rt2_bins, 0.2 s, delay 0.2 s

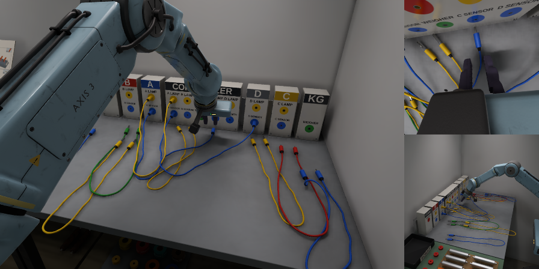R 782 -84 886, 51 3 -86, 7 -100 0, 21. Base. Camera 38 -249 1238, 86 21 -47, 24 -97 1

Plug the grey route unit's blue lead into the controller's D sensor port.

0 136 129 116 128 128 128 182 128 128 128
